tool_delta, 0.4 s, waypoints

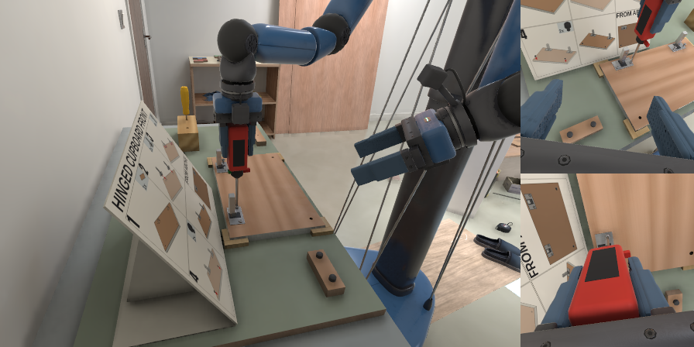R -40 282 600, 0 100 1, 97 0 24, 46. L 180 215 436, -78 57 26, 32 0 95, 94. Base. Camera 483, 2 49 87, 100 -4 0

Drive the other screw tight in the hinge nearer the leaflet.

R500501513500500500490 L500498502500500500500 B500500500
